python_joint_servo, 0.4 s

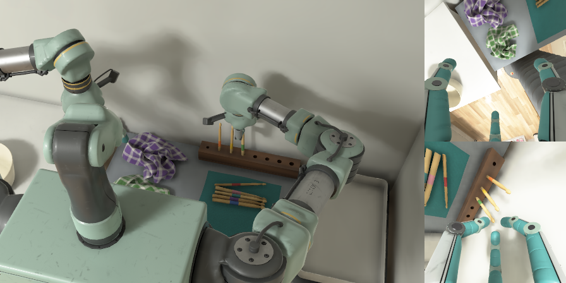R joints 75 24 -86 87 78 -90 93, 640 -102 175, 45 0 -89, 89 1 45, 24, tips 0 -20 146, 17 10 146, -17 10 147. L joints 90 50 -78 126 -126 124 -57, 397 219 317, 0 0 -100, 0 -100 0, 142, tips 0 82 147, 71 -41 147, -71 -41 147. Torso joints 470. Camera -302 -239 1205, 63 15 -76, 24 -97 0
right.servo_j([1.311, 0.414, -1.500, 1.513, 1.364, -1.568, 1.615])
right.gripper.move(0.024)
right.move_thumb(0.000, -0.020, 0.146)
right.move_index(0.017, 0.010, 0.146)
right.move_middle(-0.017, 0.010, 0.147)
left.servo_j([1.577, 0.869, -1.358, 2.191, -2.200, 2.168, -0.993])
left.gripper.move(0.142)
left.move_thumb(0.000, 0.082, 0.147)
left.move_index(0.071, -0.041, 0.147)
left.move_middle(-0.071, -0.041, 0.147)
torso.move(0.470)

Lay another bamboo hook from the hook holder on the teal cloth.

right.servo_j([1.271, 0.407, -1.505, 1.488, 1.313, -1.527, 1.598])
right.move_thumb(0.000, -0.019, 0.147)
right.move_middle(-0.017, 0.010, 0.146)
